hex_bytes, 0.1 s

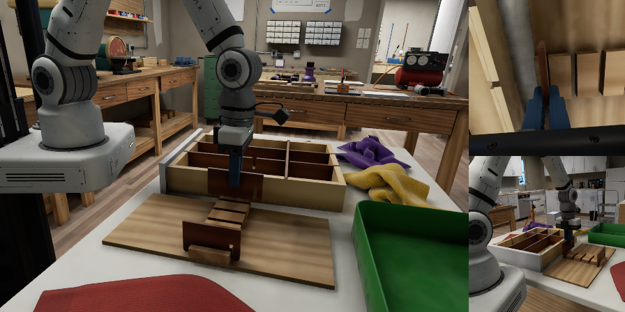R 11 266 571, 0 100 0, -24 0 -97, 5. Camera 345, 1 35 94, 100 -3 0

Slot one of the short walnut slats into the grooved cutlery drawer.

7FC7CB70B7FF805771FED
